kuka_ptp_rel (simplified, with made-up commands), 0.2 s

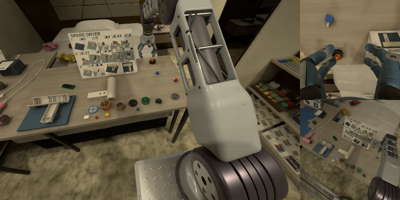R joints -3 52 61 0 57 -87, 1048 43 139, 16 1 -99, 0 100 1, 67, tips 19 -42 147, 18 42 146, -18 42 146, -18 -42 147. Torso joints 394. Base. Camera 292 175 559, 62 -12 -78, -20 -98 0

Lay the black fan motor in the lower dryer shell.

PTP_REL {A1 2.29, A2 8.13, A3 -11.73, A4 -0.28, A5 2.69, A6 -2.07}
GRIP(67.5)
